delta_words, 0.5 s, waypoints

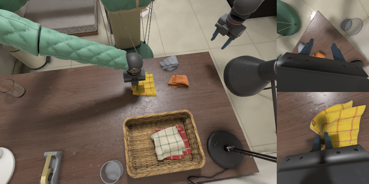R -29 724 363, 0 100 0, 99 0 12, 13. L 402 557 514, 0 100 0, 57 0 -82, 60. Base. Camera 740, -1 92 40, 100 1 0

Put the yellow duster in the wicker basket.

R right 5 down 1 away 1 tipaway 0 close 5 L right 0 tipaway 0 B500500500
